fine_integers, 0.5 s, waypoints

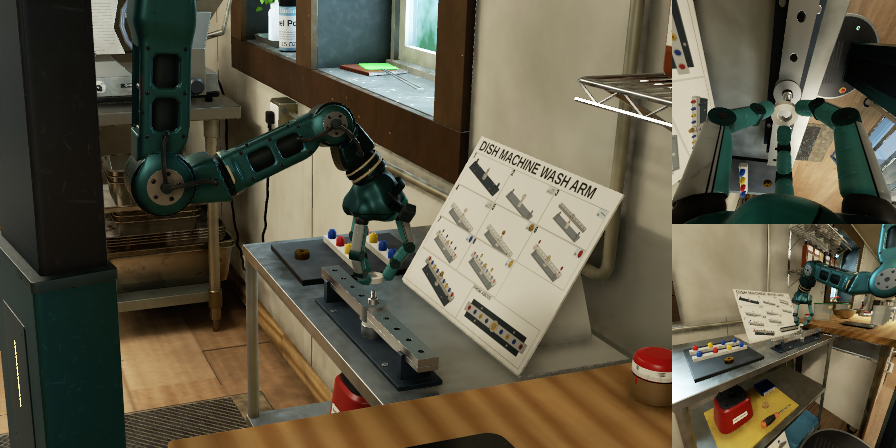R 357 -80 111, 0 1 -100, -84 54 0, 30, tips 0 -22 152, 21 12 152, -20 11 152. Base. Camera -443 -1240 621, 51 81 -29, 85 -53 1
35668,-8037,11124,-15013,27509,68,2964,0,-2231,15231,2085,1204,15205,-1991,1149,15220,0,0,0

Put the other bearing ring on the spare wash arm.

34985,-9015,10938,-14957,27627,-27,1474,0,-1936,15064,1816,1022,15035,-1719,994,15171,0,0,-2
